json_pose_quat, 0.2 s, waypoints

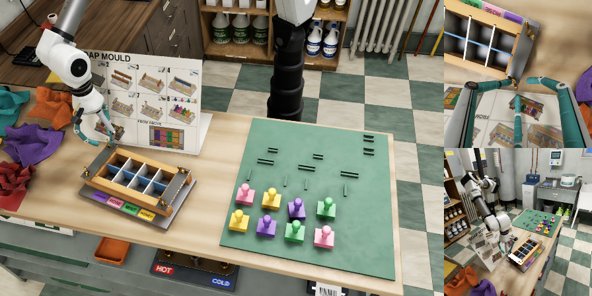R -113 -773 88, -1 1 -100, -99 -16 1, 41, tips 0 -23 198, 25 14 200, -25 14 200. Base. Camera 708 -1007 914, -49 42 -76, 70 71 -6
{"arm": {"position": [-0.113, -0.773, 0.088], "rotation": [0.000, 0.760, -0.650, -0.004], "gripper": 0.041, "thumb": [0.000, -0.023, 0.198], "index": [0.025, 0.014, 0.200], "middle": [-0.025, 0.014, 0.200]}, "base": [0.000, 0.000, 0.000]}

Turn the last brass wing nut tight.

{"arm": {"position": [-0.128, -0.796, 0.087], "rotation": [0.001, 0.759, -0.651, -0.001], "gripper": 0.046, "thumb": [0.000, -0.030, 0.200], "middle": [-0.025, 0.015, 0.200]}}
